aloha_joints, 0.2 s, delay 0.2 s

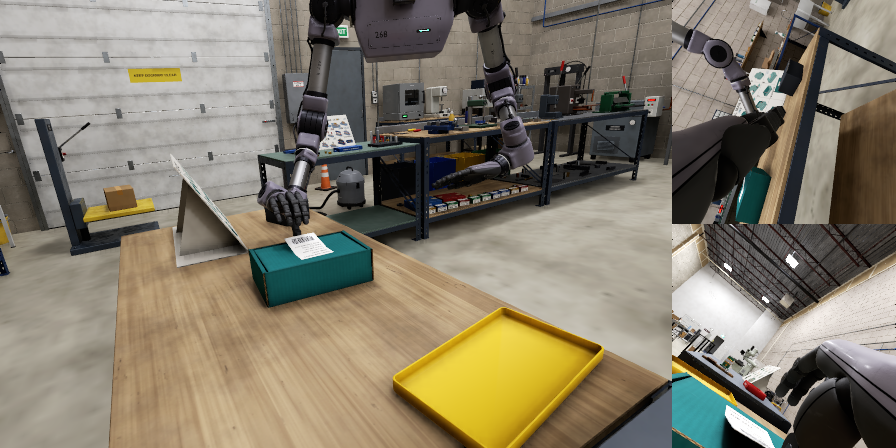R joints -2 12 53 -35 51 37, 487 -272 116, 71 36 -60, 54 28 80, 52, tips 15 11 124, 23 77 126, 5 78 125, -14 78 122, -35 78 109. L joints -43 22 112 87 -57 -135, 161 177 79, 47 -35 -81, 19 94 -29, 30, tips 55 -104 74, 30 -143 97, 5 -153 102, -20 -144 98, -44 -122 85. Torso joints 642. Base. Camera 1299 -88 378, -95 -12 -30, -10 99 -7
[-0.748, 0.380, 1.959, 1.518, -1.003, -2.348, 0.31, 0.055, -0.104, 0.074, 0.030, -0.143, 0.097, 0.005, -0.153, 0.102, -0.020, -0.144, 0.098, -0.044, -0.122, 0.085, -0.039, 0.216, 0.924, -0.605, 0.887, 0.650, 0.54, 0.015, 0.011, 0.124, 0.023, 0.077, 0.126, 0.005, 0.078, 0.125, -0.014, 0.078, 0.122, -0.035, 0.078, 0.109, 0.642, 0.000, 0.000, 0.000]

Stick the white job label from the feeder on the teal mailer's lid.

[-0.748, 0.379, 1.959, 1.517, -1.002, -2.348, 0.31, 0.055, -0.104, 0.074, 0.030, -0.143, 0.097, 0.005, -0.153, 0.102, -0.020, -0.145, 0.097, -0.044, -0.122, 0.086, -0.092, 0.243, 1.036, -0.685, 0.779, 0.757, 0.50, 0.014, 0.016, 0.125, 0.023, 0.077, 0.126, 0.005, 0.078, 0.125, -0.014, 0.078, 0.122, -0.035, 0.078, 0.109, 0.642, 0.000, 0.000, 0.000]
